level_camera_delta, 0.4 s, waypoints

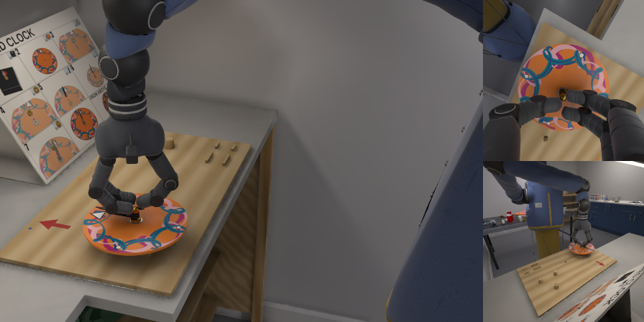R -168 551 818, 0 100 -1, -99 0 -15, 2, tips 0 -14 159, 15 12 160, -15 8 159. Base. Camera 631, 2 49 87, 100 -3 0

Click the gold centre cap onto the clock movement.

R500503500500500500498t500506497i500494497m500498498 B500500500
